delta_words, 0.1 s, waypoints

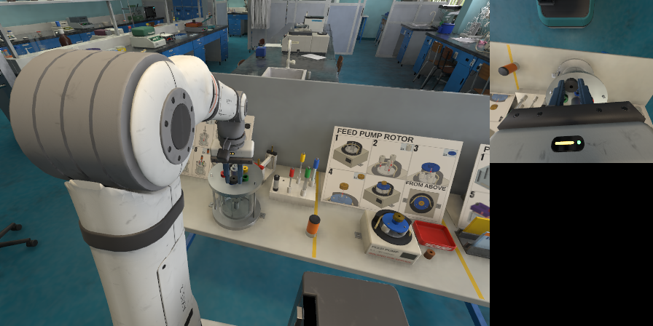R -32 438 502, 1 100 0, -100 1 9, 25. Base. Head -80 37. Camera 1458, 0 60 80, 100 0 0

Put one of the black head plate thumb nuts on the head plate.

R right 23 down 4 away 16 ccw 26 close 10 B500500500 E503500
